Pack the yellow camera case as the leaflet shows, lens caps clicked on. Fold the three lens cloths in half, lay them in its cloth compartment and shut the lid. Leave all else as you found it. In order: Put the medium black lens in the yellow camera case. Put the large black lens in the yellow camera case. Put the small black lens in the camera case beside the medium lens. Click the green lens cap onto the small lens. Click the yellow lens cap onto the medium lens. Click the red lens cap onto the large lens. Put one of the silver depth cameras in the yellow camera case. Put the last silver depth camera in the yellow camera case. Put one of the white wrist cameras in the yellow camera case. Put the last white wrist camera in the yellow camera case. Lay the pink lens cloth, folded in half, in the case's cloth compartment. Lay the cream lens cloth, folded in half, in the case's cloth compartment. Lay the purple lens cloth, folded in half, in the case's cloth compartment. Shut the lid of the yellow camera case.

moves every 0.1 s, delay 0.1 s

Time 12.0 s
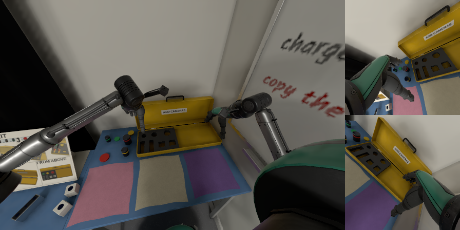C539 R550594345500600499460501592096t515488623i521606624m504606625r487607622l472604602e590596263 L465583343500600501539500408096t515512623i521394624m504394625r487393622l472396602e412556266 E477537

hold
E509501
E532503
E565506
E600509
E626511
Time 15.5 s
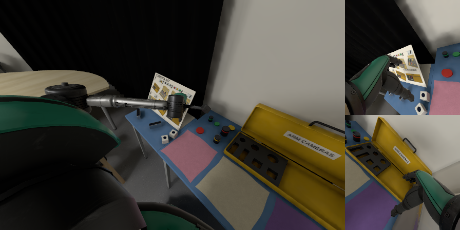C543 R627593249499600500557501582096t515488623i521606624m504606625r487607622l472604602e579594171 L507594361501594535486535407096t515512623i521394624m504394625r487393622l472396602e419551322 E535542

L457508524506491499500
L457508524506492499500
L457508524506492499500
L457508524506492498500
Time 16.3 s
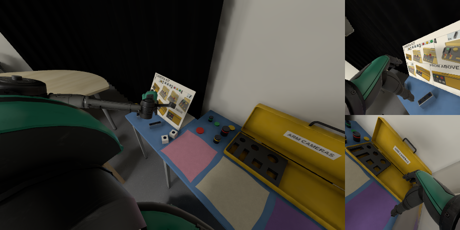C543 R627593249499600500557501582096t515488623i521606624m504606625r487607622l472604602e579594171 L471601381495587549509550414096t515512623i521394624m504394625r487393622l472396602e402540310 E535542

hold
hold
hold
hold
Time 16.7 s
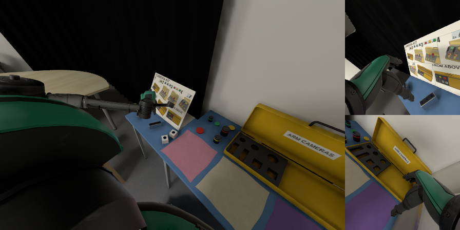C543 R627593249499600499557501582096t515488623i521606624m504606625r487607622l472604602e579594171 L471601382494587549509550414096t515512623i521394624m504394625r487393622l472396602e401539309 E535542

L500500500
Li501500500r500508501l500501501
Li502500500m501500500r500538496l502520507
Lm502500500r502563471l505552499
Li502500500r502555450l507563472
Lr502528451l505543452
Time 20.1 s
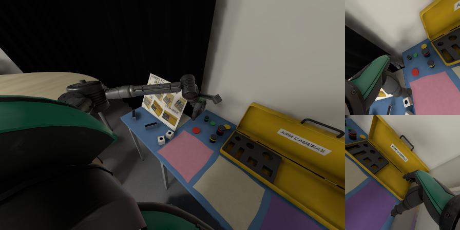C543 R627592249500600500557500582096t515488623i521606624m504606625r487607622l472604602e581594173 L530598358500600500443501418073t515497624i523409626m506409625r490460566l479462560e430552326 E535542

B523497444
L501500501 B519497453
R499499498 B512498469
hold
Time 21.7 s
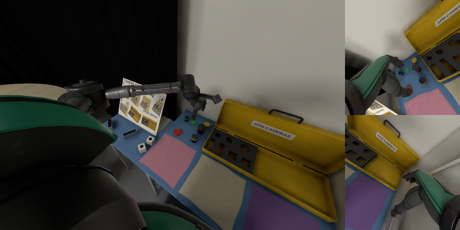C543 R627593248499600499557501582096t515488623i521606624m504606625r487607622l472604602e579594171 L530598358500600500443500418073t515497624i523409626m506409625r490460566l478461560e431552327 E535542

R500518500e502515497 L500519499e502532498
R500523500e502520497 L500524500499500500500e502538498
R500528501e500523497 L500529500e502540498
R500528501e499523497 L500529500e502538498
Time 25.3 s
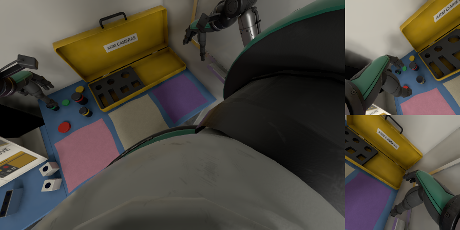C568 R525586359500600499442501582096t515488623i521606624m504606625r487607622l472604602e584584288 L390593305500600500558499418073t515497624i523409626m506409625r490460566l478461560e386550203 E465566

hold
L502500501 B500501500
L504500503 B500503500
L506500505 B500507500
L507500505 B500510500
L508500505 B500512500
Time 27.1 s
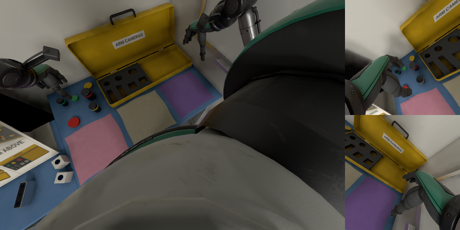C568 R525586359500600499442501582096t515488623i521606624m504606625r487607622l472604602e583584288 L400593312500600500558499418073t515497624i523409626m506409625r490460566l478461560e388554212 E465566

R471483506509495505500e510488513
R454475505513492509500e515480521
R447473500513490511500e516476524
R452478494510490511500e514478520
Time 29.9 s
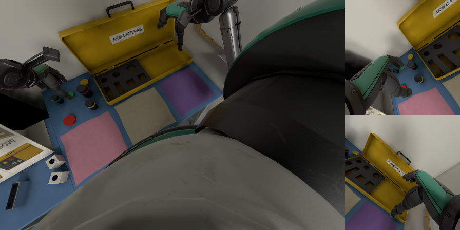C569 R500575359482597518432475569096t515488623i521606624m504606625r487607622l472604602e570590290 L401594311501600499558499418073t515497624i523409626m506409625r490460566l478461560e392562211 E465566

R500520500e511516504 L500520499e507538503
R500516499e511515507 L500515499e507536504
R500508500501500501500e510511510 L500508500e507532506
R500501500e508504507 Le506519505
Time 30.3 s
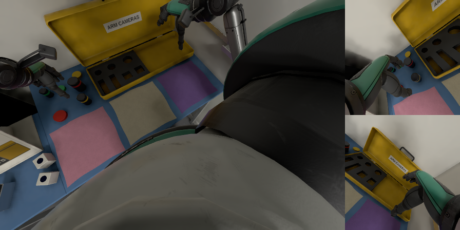C570 R502574356482597518432474569096t515488623i521606624m504606625r487607622l472604602e577587289 L403593309501600499557499418073t515497624i523409626m506409625r490460566l478461560e397568210 E465566

L501499500
R501498499
hold
hold
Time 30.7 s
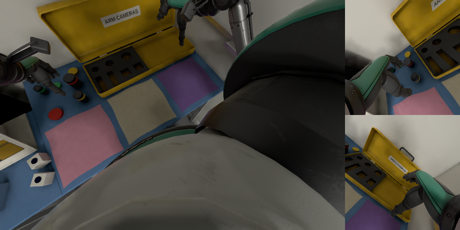C571 R503571355481596518433473569096t515488623i521606624m504606625r487607622l472604602e579585290 L403591308500600500557500418073t515497624i523409626m506409625r490460566l478461560e399571210 E465566

Re493504498
Re481511495
Re471515493
Re468516493
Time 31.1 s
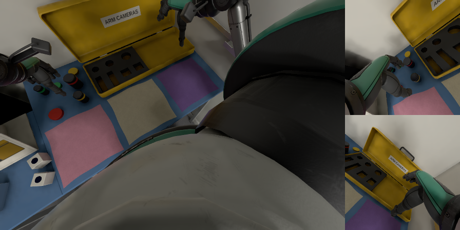C571 R503572355481596518433473569096t515488623i521606624m504606625r487607622l472604602e576588289 L403591308500600499557499418073t515497624i523409626m506409625r490460566l478461560e399571210 E465566

Re468513493
Re478508495
hold
L500500500
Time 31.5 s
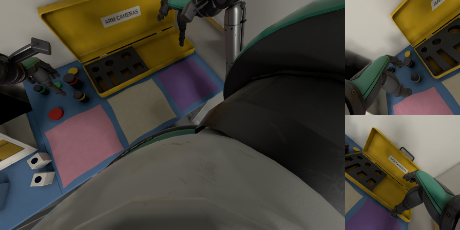C571 R503572355480596518433473569096t515488623i521606624m504606625r487607622l472604602e564593286 L403591308500600500557499418073t515497624i523409626m506409625r490460566l478461560e399571210 E465566

hold
hold
R500501500
R500503500e504501501 L500499500
R500507500e508503503 Le498505502
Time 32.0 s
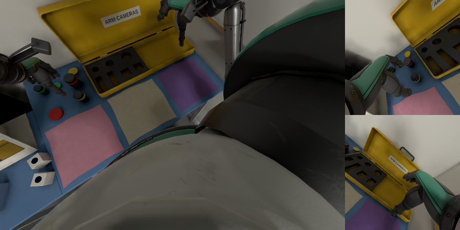C571 R503572355481596518432473569096t515488623i521606624m504606625r487607622l472604602e564593286 L403591308500600499557499418073t515497624i523409626m506409625r490460566l478461560e399571210 E465566

R500510500e510507504 L500499500e497509504
R500513500499500500500e509510505 L500498500e496512506
R500516500e508513505 Le495514507
R500518500e508516504 Le494515509
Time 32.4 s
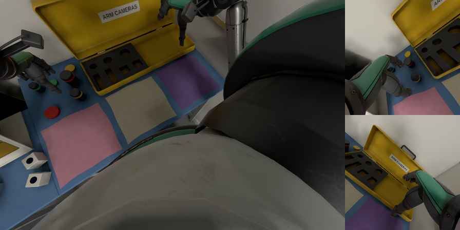C571 R504572354481597518432474569096t515488623i521606624m504606625r487607622l472604602e569592286 L404586307500600500557500418073t515497624i523409626m506409625r490460566l478461560e398570211 E465566

R500519500e508517504 Le494517511
R500520500e508518504 Le494518512
R500521501e514515506 Le493518513
R499524502499500499500e516514508 Le493518514
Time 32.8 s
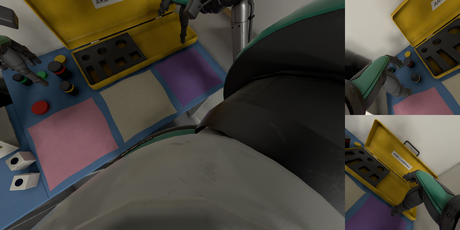C573 R506571351481597518433474569096t515488623i521606624m504606625r487607622l472604602e576590284 L407576304500600500557500418073t515497624i523409626m506409625r490460566l478461560e397568213 E465566

R499528503498500499500e510517506 Le493518514
R498529502498499499500e503519502 L500499500e494517514
R499527502498500498500e500518501 L500500500e495514512
R499522501498500498500e499515501 Le496511510
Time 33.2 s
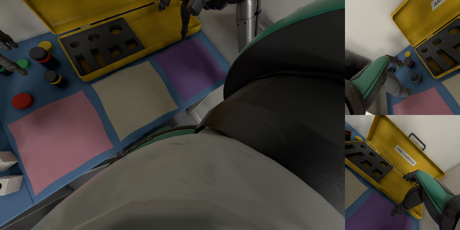C574 R509572348482597515432477570096t515488623i521606624m504606625r487607622l472604602e581586282 L409567301500600500557500418073t515497624i523409626m506409625r490460566l478461560e397565215 E465566

R499517501e499512500 L500501499e497509508
R500511500499500500500e500508500 Le498506505
R500505500
hold
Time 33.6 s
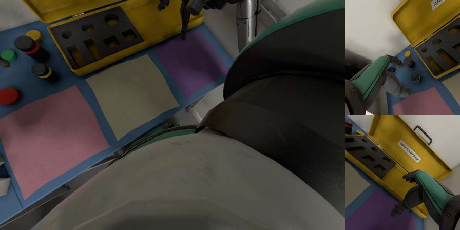C575 R510574347484598513432479571096t515488623i521606624m504606625r487607622l472604602e582585280 L411561299500600500557500418073t515497624i523409626m506409625r490460566l478461560e397563216 E465566

L500500500
hold
hold
E501499
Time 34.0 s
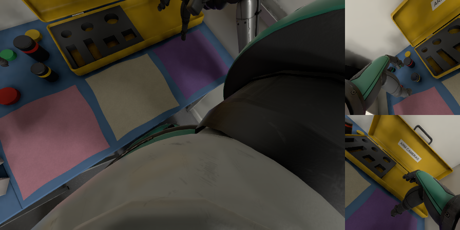C575 R510574347484598513432479571096t515488623i521606624m504606625r487607622l472604602e582585280 L411561299500600500557500418073t515497624i523409626m506409625r490460566l478461560e397563216 E465566

E516487
E544463
E579434
E608410
E623397
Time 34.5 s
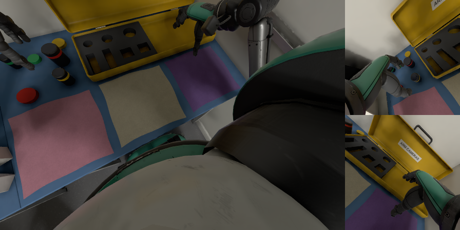C570 R526575342486598515443479579096t515488623i521606624m504606625r487607622l472604602e588587266 L421563308500600500545500411073t515497624i523409626m506409625r490460566l478461560e396564228 E473559

E620400
E598417
E564447
hold
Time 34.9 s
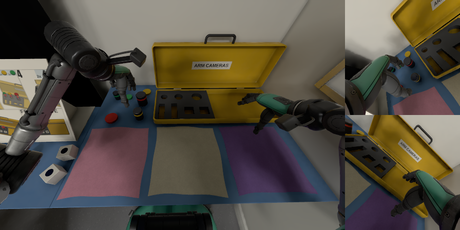C549 R574582310495598520486479597096t515488623i521606624m504606625r487607622l472604602e593593214 L465569329500600500498500400073t515497624i523409626m506409625r490460566l478461560e406571270 E502535

hold
hold
hold
hold
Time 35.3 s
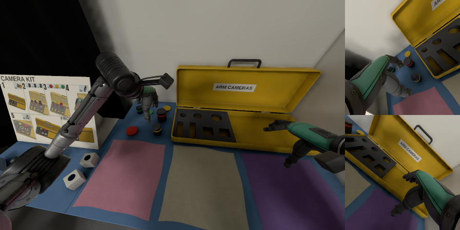C543 R583584300497598521497479598096t515488623i521606624m504606625r487607622l472604602e591595202 L477571331500600500487500401073t515497624i523409626m506409625r490460566l478461560e412573279 E508530

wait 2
Le491489502
Le481477503
Le477470503
L500499500e479469503
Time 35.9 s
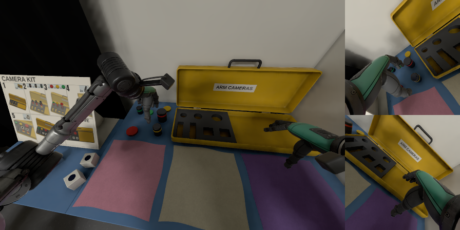C543 R583584300497598521497479598096t515488623i521606624m504606625r487607622l472604602e591595202 L477572331500600500487500401073t515497624i523409626m506409625r490460566l478461560e408568280 E508530

Le481469502
Le484472501
hold
L499500500
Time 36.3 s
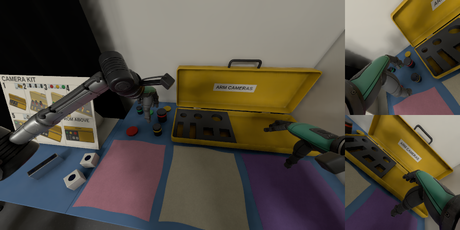C543 R583584300497598520497479598096t515488623i521606624m504606625r487607622l472604602e591595202 L477571331500600499487499401073t515497624i523409626m506409625r490460566l478461560e400555281 E508530

hold
hold
hold
L501512504501500500500t500495500i500503500m500505500
L503524508t500494500i500504500
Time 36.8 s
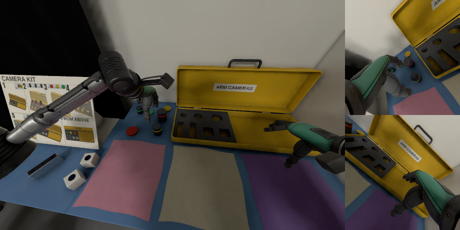C543 R583584300497598521497479598096t515488623i521606624m504606625r487607622l472604602e591595202 L477571331500600499487499401073t515497624i523409626m506409625r490460566l478461560e399554280 E508530

L503530509501500501500m500505500
L502529508t500497500i500504500m500503500
L501528505t500497500i501500500
L501526503t500489500i500504500m500505500r500500498l501500498e497505494
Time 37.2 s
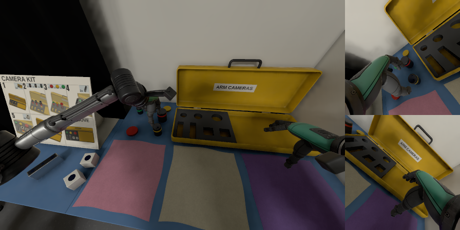C543 R583584300497598520497479598096t515488623i521606624m504606625r487607622l472604602e591595202 L478582335499600500487500401062t515492624i523414626m506415625r490460566l478461560e400558279 E508530

L501524501t500499500i500500499m500501500r500500499l501500500
L500522500t500502500i500502500r500500501
L500514499m500498500r500500501
hold
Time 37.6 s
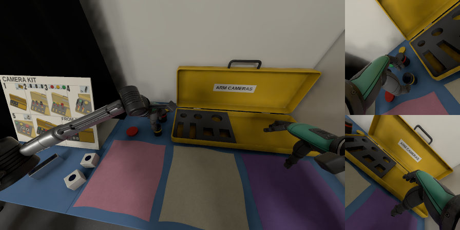C543 R583585300497598520497479598096t515488623i521606624m504606625r487607622l472604602e591595202 L478593336499600500487500401056t515488624i524415625m506417625r490460566l479461559e399561277 E508530

L500500500
hold
hold
L500504499
L500508498
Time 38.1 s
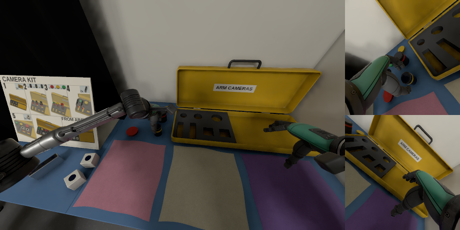C543 R583585300497598520497479598096t515488623i521606624m504606625r487607622l472604602e591595202 L478595336499600501487501401059t515490624i524416626m506416625r490460566l479461560e399562276 E508530

L500510498
L500510498
hold
L500502499
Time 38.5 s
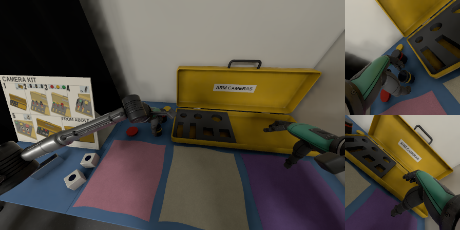C543 R583585300497598520497479598096t515488623i521606624m504606625r487607622l472604602e591595202 L478599335499600500487500401059t515490624i524416626m506416625r490460566l479461560e399563275 E508530

hold
Lt500494500i500504500m500505500
hold
Li500505500m500505500
Lt500496500i500505500m500505500
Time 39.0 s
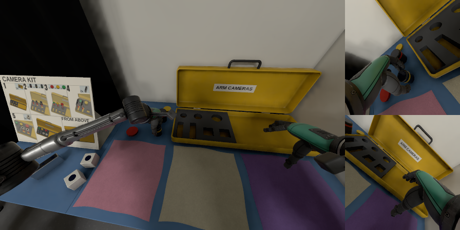C543 R583585300497598520497479598096t515488623i521606624m504606625r487607622l472604602e591595202 L478599335499600501487500401050t515485624i524420626m506421625r490460566l479461560e399563275 E508530

Lt500496500i500505500m500505500
Li500506500m500505500
Lt500496500i500506500m500505500
Lt500496500i500506500m501500500
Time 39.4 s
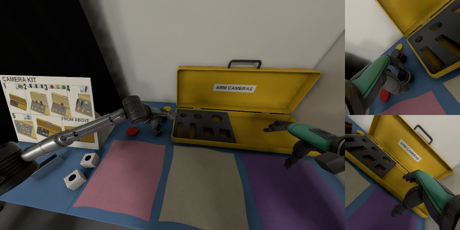C543 R583585300497598520497479598096t515488623i521606624m504606625r487607622l472604602e591595202 L478599335499600501487500401041t515482624i524426626m506425625r490460566l479461560e399563275 E508530

L500500500t500496500i500506500m500499500
Lt500496500i500501500
Lt500498499i500503499m500502499
Lt501491498i499507498m500506498r500500498l500500498
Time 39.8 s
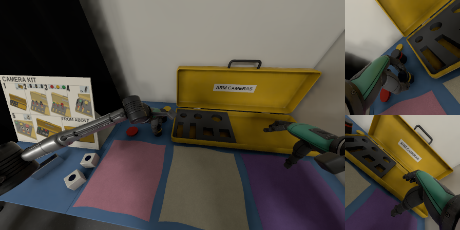C543 R583585300497598520497479598096t515488623i521606624m504606625r487607622l472604602e591595202 L478599335499600501487500401037t515479625i524429626m506425625r490460566l479461560e399563275 E508530

Lt501485497i498511498m500509498r500500497
Lt501481496i498512497m500509498l500500497
Lr500500497
Lt501486497i499509498m500506499r500500497l501500498
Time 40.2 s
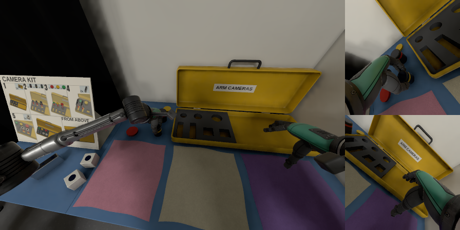C543 R583585300497598520497479598096t515488623i521606624m504606625r487607622l472604602e591595202 L478599335499600501487500401033t515477624i524430626m506428625r490460564l479461557e399563275 E508530

Lr500500497l501499498
Lr500500497l501499498
Lr500500497l500500498
L500495500l500500498
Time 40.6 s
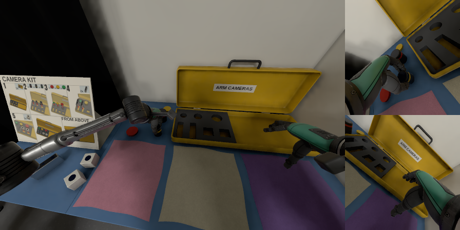C543 R583585300497598520497479598096t515488623i521606624m504606625r487607622l472604602e591595202 L478599335499600501487500401033t515478624i524430626m507428625r490460560l479460555e399563275 E508530

L500488500r500499497l500500498
L502481500
L505479500l500499498
L509479503t502483496i499510497m499507497r499499499
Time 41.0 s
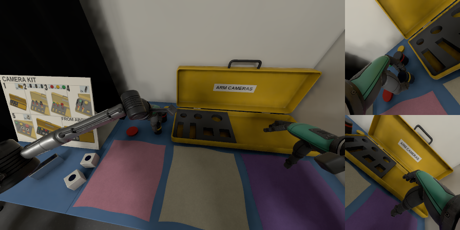C543 R583585300497598520497479598096t515488623i521606624m504606625r487607622l472604602e591595202 L479594335499600501487500401033t515478624i524430626m507428625r490459557l479460552e399562276 E508530

L513480505t502481495i499511497m499508497
L519481507t503479495i498512497m500509497r499499499l500499499
L525482510r500498499
L530486512
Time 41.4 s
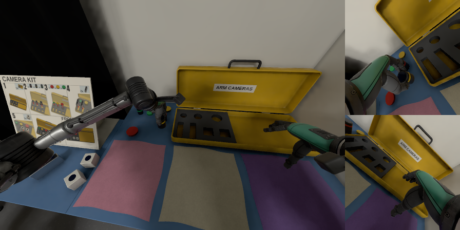C543 R583585300497598520497479598096t515488623i521606624m504606625r487607622l472604602e591595202 L487585338499600500487500401033t515477624i524431625m506429625r490458556l478458551e408561284 E508530

L535491513e533496521
L539494515
L541497516
L543498517
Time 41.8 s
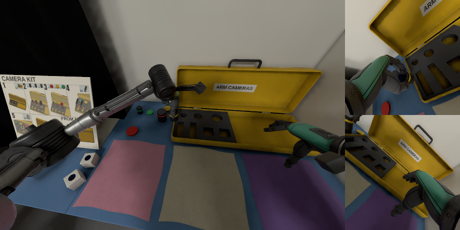C543 R583584300497598520497479598096t515488623i521606624m504606625r487607622l472604602e591595202 L500582344499600500487500401033t516477624i524431625m506429625r490457556l478458551e419560290 E508530

L543499517
L542500516
L538501515
L532503513
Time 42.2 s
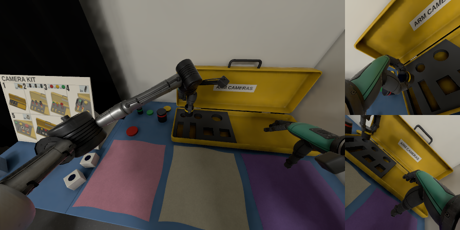C543 R583584300497598520497479598096t515488623i521606624m504606625r487607622l472604602e591595202 L518582351499600500487500401033t516477624i524431625m506429625r490457556l478458551e437558296 E508530

L525505511
L517508508
L511509506
L507509504501500500500
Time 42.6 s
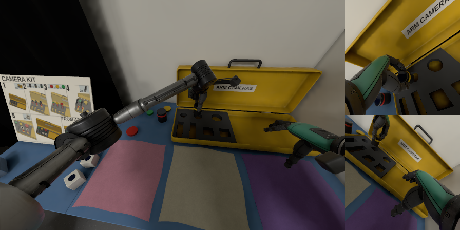C543 R583584300497598520497479598096t515488623i521606624m504606625r487607622l472604602e591595202 L527585356499600500487500401033t516477624i524431625m506429625r490457556l478458551e449556297 E508530

L505509502e502500500
L502508501
L500507501
L500505500
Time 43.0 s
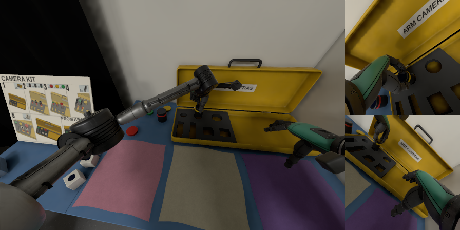C543 R583584300497598520497479598096t515488623i521606624m504606625r487607622l472604602e591595202 L529589356499600501487500401033t516477624i524431625m506429625r490457556l478458551e450556296 E508530

hold
hold
hold
L499501501t501479494
L498503503
